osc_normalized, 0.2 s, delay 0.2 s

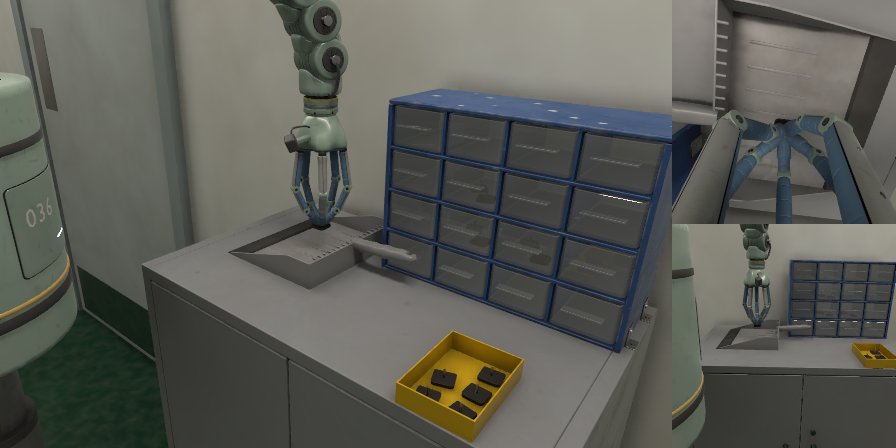R 515 247 970, 0 0 -100, 0 100 0, 0, tips 0 -5 192, 5 -2 192, 3 5 192, -3 4 191, -4 -1 192. Camera 465 -666 1337, 8 92 -38, 100 -8 1

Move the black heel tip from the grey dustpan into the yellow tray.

[-0.001, 0.001, 0.019, 0.000, 0.000, 0.000, 0.86, 0.000, 0.000, 0.000, 0.000, 0.000, 0.000, 0.000, 0.000, 0.000, 0.000, 0.000, 0.000, 0.000, 0.000, 0.000]
